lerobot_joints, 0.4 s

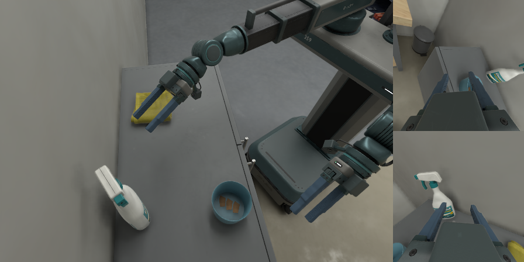R joints 3 94 98 30 -24 -18, 861 -156 213, 92 17 -36, 8 -97 -25, 60. L joints 5 2 30 0 -38 53, 668 227 150, 78 7 -62, 55 -55 63, 50. Torso joints 659. Camera 941 200 681, -31 -46 -84, -83 56 0
{"right_j1.pos": 2.5, "right_j2.pos": 94.0, "right_j3.pos": 97.5, "right_j4.pos": 30.4, "right_j5.pos": -24.2, "right_j6.pos": -17.6, "right_grip.pos": 75, "left_j1.pos": 5.3, "left_j2.pos": 2.4, "left_j3.pos": 30.1, "left_j4.pos": 0.2, "left_j5.pos": -38.1, "left_j6.pos": 53.2, "left_grip.pos": 62, "t1.pos": 658.9}

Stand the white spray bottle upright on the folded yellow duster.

{"right_j1.pos": -5.4, "right_j2.pos": 109.3, "right_j3.pos": 112.8, "right_j4.pos": 13.2, "right_j5.pos": -13.5, "right_j6.pos": -9.6, "right_grip.pos": 75, "left_j1.pos": 5.4, "left_j2.pos": 2.4, "left_j3.pos": 30.1, "left_j4.pos": 0.3, "left_j5.pos": -38.1, "left_j6.pos": 53.1, "left_grip.pos": 62, "t1.pos": 658.9}
